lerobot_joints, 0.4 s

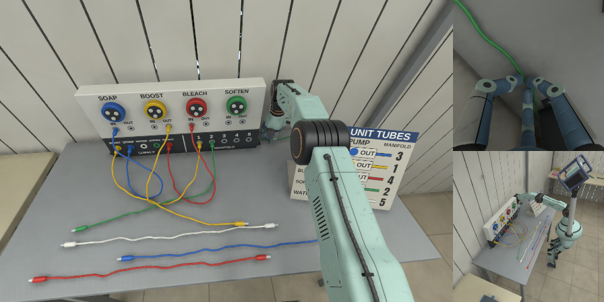R joints 5 66 36 0 70 -125, 681 -68 15, 1 -1 -100, -50 87 -1, 11, tips 0 -18 147, 4 2 147, -17 8 146. Torso joints 278. Base. Head -6 49. Camera 49 202 676, 66 -7 -75, -10 -99 0
{"j1.pos": 5.4, "j2.pos": 65.6, "j3.pos": 36.0, "j4.pos": 0.2, "j5.pos": 70.3, "j6.pos": -125.1, "grip.pos": 8, "thumb_x.pos": 0.0, "thumb_y.pos": -18.4, "thumb_z.pos": 146.5, "index_x.pos": 3.8, "index_y.pos": 1.5, "index_z.pos": 147.3, "middle_x.pos": -16.6, "middle_y.pos": 7.8, "middle_z.pos": 146.5, "t1.pos": 278.0, "forward.pos": 0.0, "left.pos": 0.0, "turn_left.pos": 0.0, "pan.pos": -5.8, "tilt.pos": 48.8}

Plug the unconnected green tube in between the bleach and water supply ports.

{"j1.pos": 5.3, "j2.pos": 63.7, "j3.pos": 37.5, "j4.pos": 0.2, "j5.pos": 70.6, "j6.pos": -125.1, "grip.pos": 0, "thumb_x.pos": 0.0, "thumb_y.pos": -4.9, "thumb_z.pos": 140.1, "index_x.pos": -12.6, "index_y.pos": -6.9, "index_z.pos": 134.8, "middle_x.pos": 1.1, "middle_y.pos": -0.5, "middle_z.pos": 137.3, "t1.pos": 278.0, "forward.pos": 0.1, "left.pos": 0.1, "turn_left.pos": 0.0, "pan.pos": -5.9, "tilt.pos": 48.7}
